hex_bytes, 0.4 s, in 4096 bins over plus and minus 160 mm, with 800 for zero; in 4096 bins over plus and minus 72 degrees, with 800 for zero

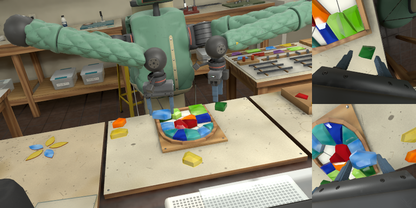R -43 489 946, 0 100 0, -100 0 7, 72. L 199 502 1057, 0 100 0, 44 0 90, 65. Camera 1371, -6 43 90, 99 13 0

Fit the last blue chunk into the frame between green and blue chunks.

6E271B83280680166B6F37EF8888867FD7FC825688
